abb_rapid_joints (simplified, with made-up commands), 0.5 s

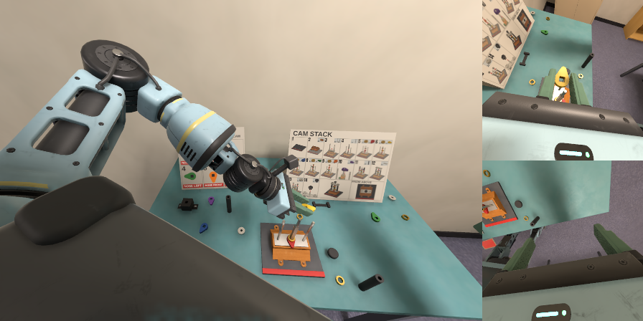R joints 128 57 -109 99 -74 93 15, 446 -344 316, 1 1 -100, 42 -91 -1, 109. L joints 124 31 -133 127 4 -18 -80, 396 0 220, 35 -75 -57, -91 -42 -1, 26. Torso joints 514. Base. Camera 92 39 598, 68 35 -65, 46 -89 0
T_ROB_R: MoveAbsJ [127.6,57.5,-109.2,98.8,-73.6,92.7,14.6], v10, fine, tool0;
T_ROB_R: g_MoveTo 109.3;
T_ROB_L: MoveAbsJ [124.0,31.0,-132.9,127.5,4.4,-18.3,-80.3], v10, fine, tool0;
T_ROB_L: g_MoveTo 25.6;
Set_torso [514.1];
Set_base [0.0,0.0,0.0];

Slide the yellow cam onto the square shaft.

T_ROB_L: MoveAbsJ [121.9,31.8,-132.8,129.3,2.8,-20.9,-80.8], v30, fine, tool0;
T_ROB_L: g_MoveTo 20.7;
Set_base [-0.1,-0.2,0.0];
